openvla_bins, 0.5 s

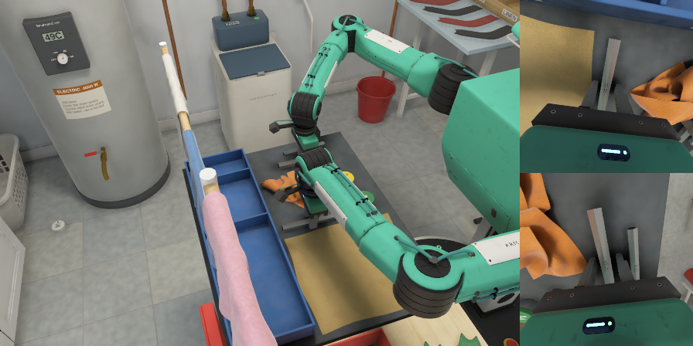R 139 -43 1309, 6 69 72, -28 -68 68, 37. L 139 125 1135, 4 69 72, -25 -69 68, 32. Base. Camera 923, -5 -70 -71

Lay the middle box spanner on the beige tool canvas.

128 128 128 128 128 128 86 127 132 132 128 128 128 74 128 128 128
